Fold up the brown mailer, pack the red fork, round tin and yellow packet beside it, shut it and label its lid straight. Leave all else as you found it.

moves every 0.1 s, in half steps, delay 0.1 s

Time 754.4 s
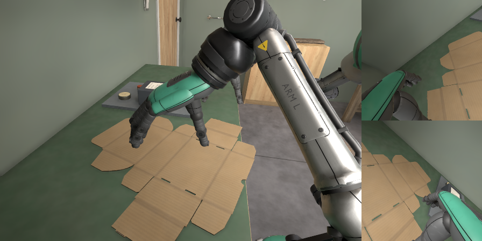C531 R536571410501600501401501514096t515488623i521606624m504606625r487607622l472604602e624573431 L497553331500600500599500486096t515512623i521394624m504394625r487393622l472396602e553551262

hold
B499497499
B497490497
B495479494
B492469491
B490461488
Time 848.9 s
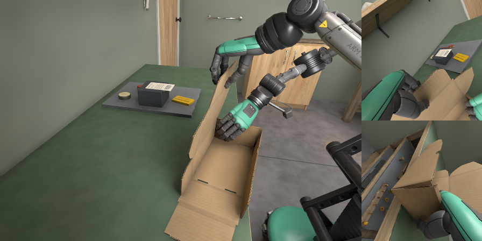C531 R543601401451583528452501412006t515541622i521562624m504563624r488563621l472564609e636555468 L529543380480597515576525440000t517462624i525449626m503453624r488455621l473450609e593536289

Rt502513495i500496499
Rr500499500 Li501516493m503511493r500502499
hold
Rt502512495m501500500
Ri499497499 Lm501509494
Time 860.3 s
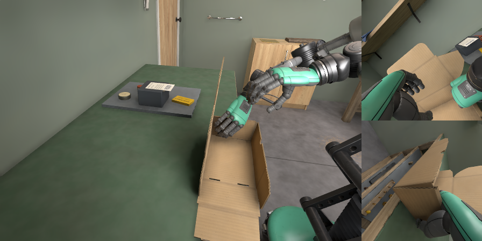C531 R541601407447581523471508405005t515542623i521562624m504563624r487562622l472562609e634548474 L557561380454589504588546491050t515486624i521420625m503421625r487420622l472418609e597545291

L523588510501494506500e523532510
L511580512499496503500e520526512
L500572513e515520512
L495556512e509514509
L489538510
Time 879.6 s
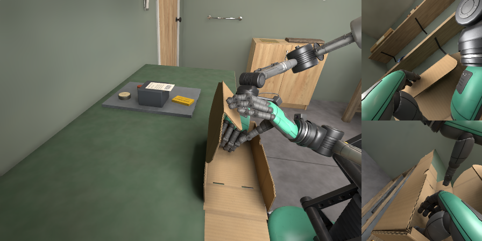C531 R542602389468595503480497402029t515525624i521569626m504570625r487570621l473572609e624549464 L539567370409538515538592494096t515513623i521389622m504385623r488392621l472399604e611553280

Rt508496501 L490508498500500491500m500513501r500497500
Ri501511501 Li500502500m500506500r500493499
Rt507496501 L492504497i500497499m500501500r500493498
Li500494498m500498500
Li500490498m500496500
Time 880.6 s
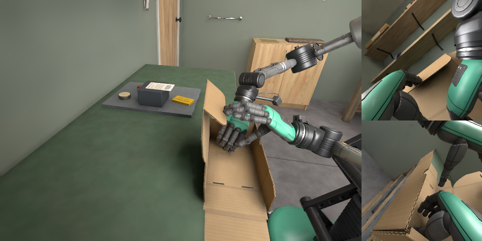C531 R542602389469595504479497402030t515525624i521570625m504570625r487570621l473572609e624549464 L538571369411544514543590493096t515512623i521396625m504396625r488393621l472399604e611553279

Li500498499
Li500498499m500498500
Rt506495501i500509502 Li500497499
Rt502504500i500501501m500498500
Rt501512498i500495499m500496499 Lm500501500
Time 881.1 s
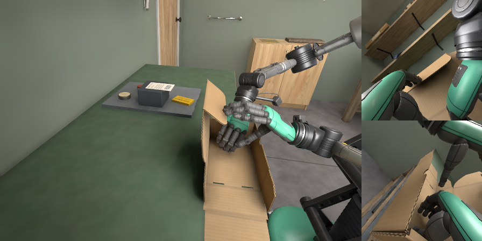C531 R542602389469595504480497402031t515524624i521569625m504570625r487570621l473572609e624549464 L538571369411544514543590493096t515512623i521396625m504393625r488393621l472398604e611553279

Rt502519495i500492498m501495498
Rt502516497m500497499
Rt501503500i501496500m500501500 L496502500t500494502i500502501m500503501r500502500l500503501
Rt499485504i501504502m500505501 L502488495500500491500t500488502i500508502m500509501r500508500l500507504
Ri501506502 L507470487499500480500t500485501i500513502m500513501r500512500l500510505e497476472
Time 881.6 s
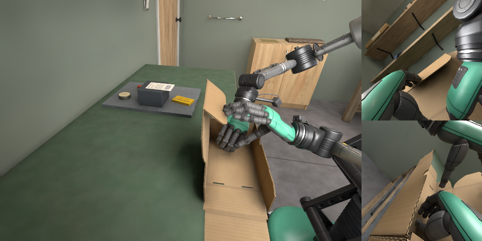C531 R542602388469595502480495402012t516538621i520565623m504566624r487570621l473572609e624549463 L538571369411544514544590493096t515509624i521394624m504393625r488395622l473402605e611553279

Rt499485503i502506503 L504472487499500480500t500489500i500513501m500512500r500512500l500511503
Rt500485503i502506503 Lt500492499i500511500m500512500r500512500l500511502
Rt501485503 Lt500490500i500511500m500512500r500512500l499510500
Rt501487502i502507502 L496504502t500487500i499511500m499512500r500512500
Rt502487502 Lt500488500i500511500m499512500r500512500l499503498
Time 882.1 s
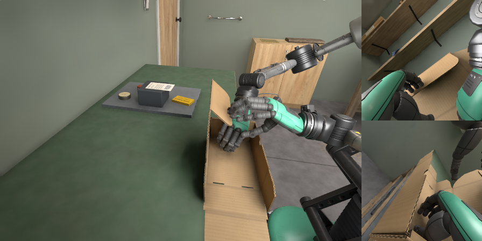C531 R542602389469595502479495402025t514528624i520566625m504570625r487570621l473572609e624549464 L539566367416552514552585492063t515490625i521414626m505411625r488415622l473421611e611549275

Ri502508502 Lt500490500i500511500m500512500r500512500l500506499
Rt503488501 Lt500491500i500512500m500512500r500512500l500511500
R496502502500500500500t503488501i502509501 L496502500t500491500i500513500m500512500r500510500l500510500
Rt504489501i502510501 Lt500497500i500507500m500513500r500505500l500505500
Lt500496500i500506500m500505500r500503500l500502500
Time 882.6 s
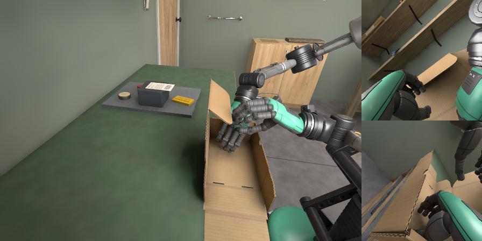C531 R542602389469595502479495402038t515518625i522572626m504570625r487570621l473572609e624549464 L539567367416553514552585492029t515474625i521432626m504429626r488433622l472432609e611549275

Rt502498501i499497500 Lt500500499
Rt501499500i498494499 Lt500495499i500505499m500500499
R501506502t501501500 Lt501489497i500507498m500503499
Rt501502500 Lt500499500i500499500m500503500
Rt501504500i500499500 Lt500497500i500501500m500501500
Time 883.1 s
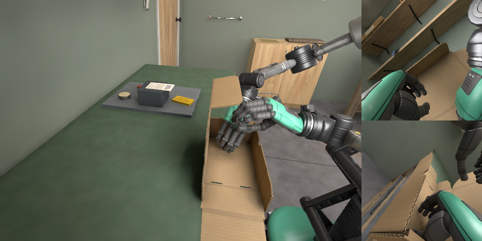C531 R542602389468595503479496402038t516517625i521570626m504570625r487570621l473572609e624549464 L539566367416553514552585492018t516469623i521439625m504434625r488435622l473433609e611549275

Rt501505500 L502482483498500492500t499504502i500497501m500500501
Rt501506500 L508438437495500473500i500498500
Rt501506500 L512402399492500459500e534412401
Rt500507500 L506414391494504458500t500501500m500501500
Rt501506499 L488450400500506462500
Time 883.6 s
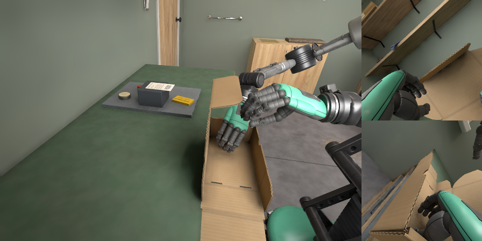C531 R542602389469595503479496402033t515521625i521570626m504570625r487570621l473572609e624549464 L541553352429569512568572489020t515470625i521436625m504435626r488435622l473433609e614539263

Rt501506499 L462482407509508461500
L443500412516512458500
Rt502504499 L435508419521512458500
L438510429522512459500
L440518437523512461500
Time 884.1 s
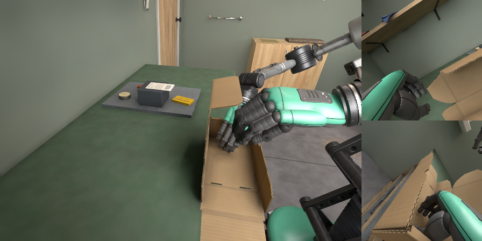C531 R542602389468595503479496402028t515526624i521569626m504570625r487570621l473572609e624549464 L531551329459588526588545487020t515471625i521436625m504436626r488435622l473433609e626517248

L440532446525512462500
Rt501500500 L443546455528510463500
Rt501499501 L450570470529508465500
L458592484532506465500e458554536
Rt501498501 L464604496531506468500
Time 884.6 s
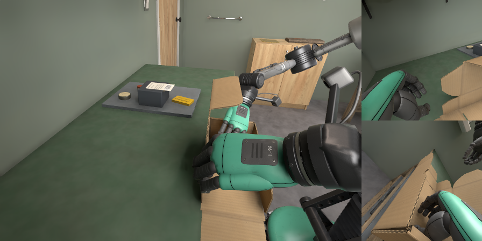C531 R542602389468595502479496402027t515527624i521569626m504570625r487570621l473572609e624549464 L517563319493586550597516485020t515471625i521436625m504436626r488435622l473433609e620518251

L471602504526504473500
Rt501497500 L482586521518502479500
Rt502496500 L492570536510500484500
L501554549502500490500
Rt502496501 L507544557496500493500
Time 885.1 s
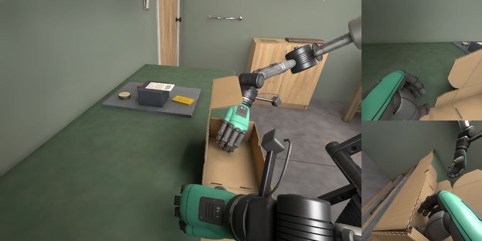C531 R541602389468595502479496402028t515526624i521569625m504570625r487570621l473572609e624549464 L512585324512575565599498483020t515471625i521436625m504436626r488435622l473433609e610533263

L514538556495500494500
Rt502496501 L519532549495500494500
L534522530490500494500e502486490
L546510514484500495500
L559502510473502500500
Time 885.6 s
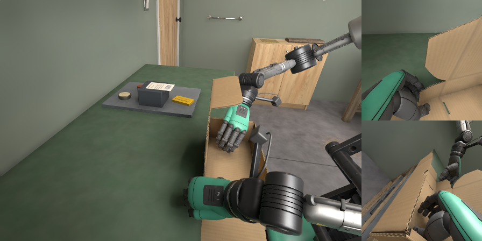C531 R541602388468595502479496402030t515525624i521569626m504570625r487570621l473572609e624549464 L517593336517578561598492483020t515471625i521436625m504436626r488435622l473433609e608535266

L567498519467504506500
L563498535468502517500
L555502548472498528500i500502500
Rt501500500 L540504560483494536500
Rt501502500 L525506570492488540500
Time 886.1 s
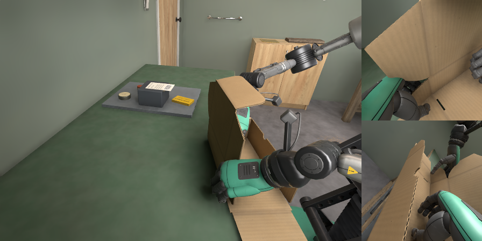C531 R542601389468595503479496402033t515520625i521567625m504570625r487570621l473572609e624549464 L533594342503593537599502486021t515471625i521434626m504436626r488435622l473433609e612529260

Rt501504499 L506508576497484542500
Rt501505499i501509502 L492508576500480543500i500503500
Ri501511503 L484506565499482537500
Rt501504500i501512503 L483504545499484528500i500503499
Rt501504500i501512502 L490504528498490517500
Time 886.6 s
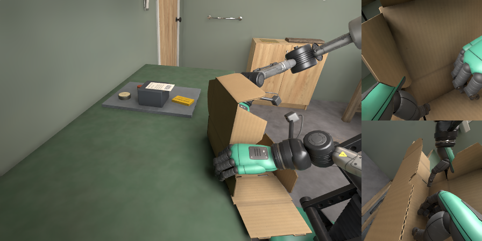C531 R541601389468595502479495402029t515523624i521564624m504570625r487570621l473571609e624549464 L532595358466587535593536501020t515471625i521437626m504436626r488435622l473433609e615546268

Ri501512502
Rt501503500i501512502l498501501
Li500499500
Ri501511502l498501500 L498500505
R501508497501502497500l498501500 L492500502496502500500
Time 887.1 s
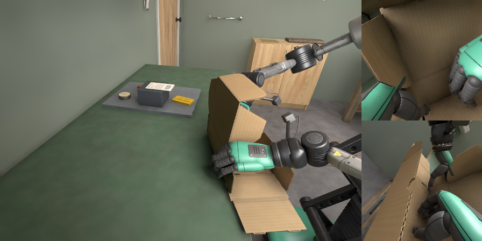C531 R541601389468595502479495402028t515526624i521569625m504570625r487570621l473571610e624549464 L531596360460585534591541504019t515471625i521437625m504436626r488435622l473433609e616550271

R500508496501506497500t501500500 L486500498496506500500e488488499
R496508493502510499500t500499500i502509502 L479500495496510500500i500499501
R494506489502512499500i502507501 L473500492497512499500
R493504486500514500500l499501500 L471502492497514499500
R494502485500516500500i500501500 L472500494497514499500
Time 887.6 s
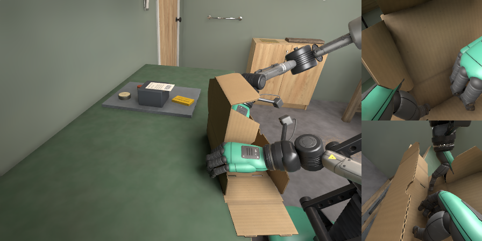C531 R540602387469595504472495404033t515525624i522576627m504570625r487570621l472572610e624550463 L526596359463585537591541496020t515471625i521436626m504436626r488435622l473433609e614547270

R495502487502516499500t501500500i500498500l501500500 L475500495497514499500
R494502488502516499500i500497500 L477500494500516500500
R494502488500516500500i500496500 L477500494500514500500
R494502489500516500500i500497499l500499500 L478500496498514501500
R495502491500512500500t501500500i500497499 L483500498498510501500
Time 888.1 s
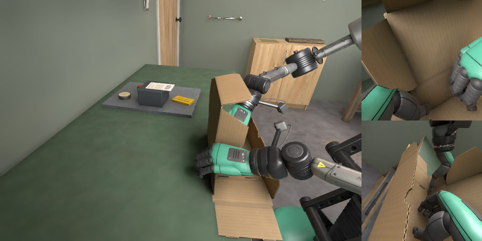C531 R539602384470595508460495409032t515525624i522573627m504570625r487570621l473572610e623552459 L521596358468585541590541484021t516472625i521436626m504436626r488435622l473433609e610543270

R497502495500508500500i500497499 L487498496500508500500t498498499
L491498487
R502502499500502500500 L492496472
Rt502499500 L493496456500500496500
Rt503498500 L490492442503500492500
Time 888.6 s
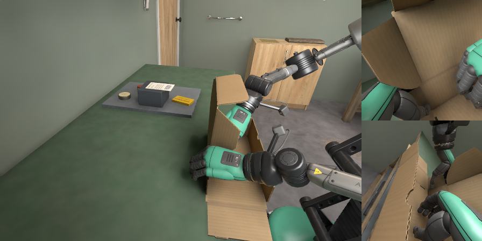C531 R538602383470595510454495411029t514525624i522569625m504570625r487570621l473572610e623553457 L518595354471586543589541478021t515471624i521436626m504436626r488435622l473433609e609540269

L487490441506500486500t499498500
L488492447509502479500
L489490454510502477500t500499500
Rt502498501 L488490456509502477500t501501500
L490492460509500479500
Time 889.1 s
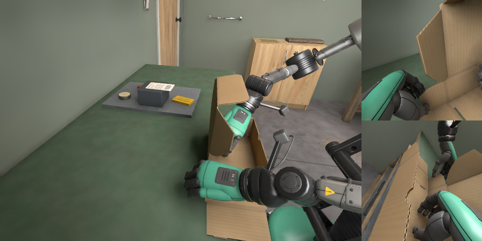C531 R538602383471595510454495411030t515525624i522569625m504570625r487570621l473572610e623553457 L515593340485586549594528480019t514470624i521436626m504436626r488435622l473433609e605525264

L489492463509500479500
L491494462508500480500
L488490459506500481500e468432537
L490494460507500478500e480464526
L491494457508502476500e489484517
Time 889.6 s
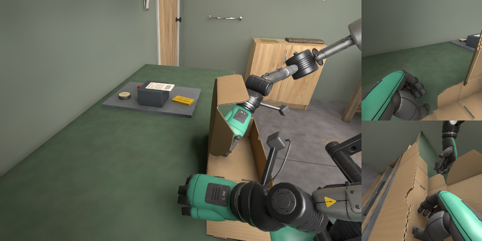C531 R538602383470595510454495411030t515525624i522569625m504570625r487570621l473572610e623553457 L513590332498583556597515481020t515471624i521436626m504436626r488435622l473433609e596503270

L490494455509502475500e494500510
L495496469506500481500e496506505
L498500488503500492500e499502503
hold
Rt501498500
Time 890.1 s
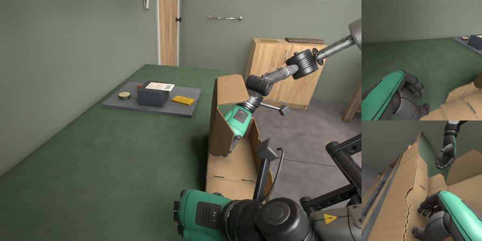C531 R538602383470595510454495411030t515524624i522569625m504570625r487570621l473572610e623553457 L511589323512579560598500480020t515471624i521436626m504436626r488435622l473433609e594502273

hold
hold
L502500499
Rt500498501 L504498500
hold
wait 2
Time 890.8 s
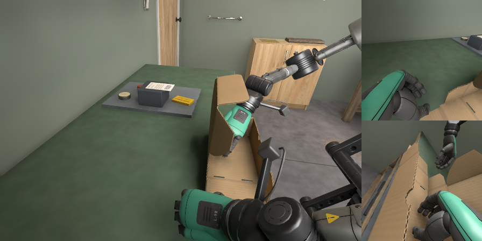C531 R538602383471595510454495411030t515524624i522569625m504570625r487570621l473572610e623553457 L512588323512579560598501480020t515471624i521436626m504436626r488435622l473433609e594502272

R503498505500498500500
R506492512500494500500
R508490519500486500500
R510490524500478500500t500501500
R514496527502470499500
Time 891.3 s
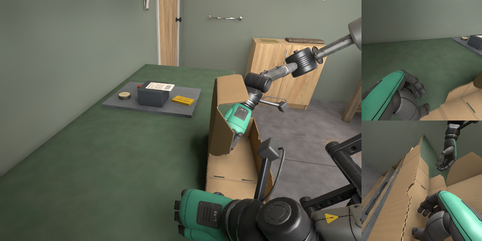C531 R539601385470595508460496408032t515523625i522569625m504570625r487570621l473572610e623552460 L512589323512579560598501480020t515471624i521436626m504436626r488435622l473433609e594502272

R514500527502468499500
R510504524499472498500
R509508518499478498500
R505510513500486500500
R504510507500492500500
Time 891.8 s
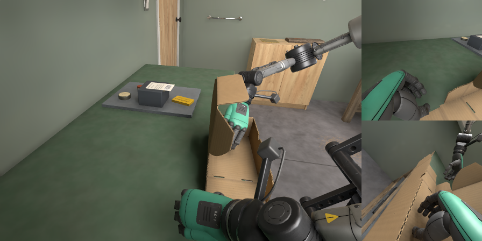C531 R542601391470595502483496401031t515524625i522569625m504570625r487570621l473572610e624548465 L512589323512579560598501480020t515471624i521436626m504436626r488435622l473433609e594502273

hold
hold
R498506501t500499499
hold
R500506500
